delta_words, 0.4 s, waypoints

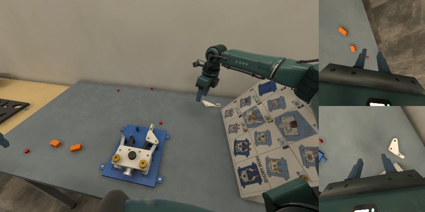R 209 377 522, -4 100 5, 70 -1 72, 54. L -450 314 197, 0 100 0, -70 0 -71, 31. Base. Head -17 40. Camera 485, 0 64 76, 100 0 0

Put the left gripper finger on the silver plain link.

R right 65 down 26 away 57 tipnear 3 ccw 5 tipright 2 L right 0 tipaway 0 B500500500 E501500
